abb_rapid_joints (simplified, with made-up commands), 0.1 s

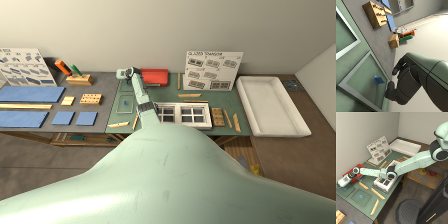R joints -20 43 47 40 -45 -93, 814 370 63, 59 10 -80, 6 98 17, 12, tips 22 35 128, 23 78 130, 8 53 90, -13 48 80. Torso joints 667. Base. Head 0 62. Camera 94 0 788, 47 0 -88, 0 -100 0
MoveAbsJ [-20.1,43.2,47.4,40.2,-45.4,-92.6], v10, fine, tool0;
g_MoveTo 11.9;
Set_thumb [22.2,34.5,128.4];
Set_index [23.5,78.2,130.2];
Set_middle [8.3,52.8,89.8];
Set_ring [-13.4,48.4,80.3];
Set_torso [667.3];
Set_base [0.0,0.0,0.0];
Set_head [0.0,61.9];

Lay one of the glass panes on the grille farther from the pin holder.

MoveAbsJ [-20.1,43.0,46.3,41.0,-44.5,-93.8], v50, fine, tool0;
g_MoveTo 12.0;
Set_thumb [22.5,34.4,127.7];
Set_index [23.5,78.4,130.3];
Set_middle [8.3,52.8,89.9];
Set_ring [-13.3,48.3,80.4];
